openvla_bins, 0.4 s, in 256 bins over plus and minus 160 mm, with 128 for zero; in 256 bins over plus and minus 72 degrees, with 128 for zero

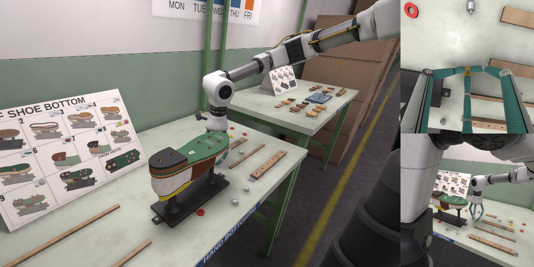R 53 110 829, -5 89 45, 88 -17 43, 15, tips 0 -12 199, 13 7 199, -13 8 199. Base. Camera 482, 5 -89 -45

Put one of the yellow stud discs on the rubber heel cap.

129 120 124 128 128 128 0 128 128 128 128 128 128 128 128 128 128 128 128
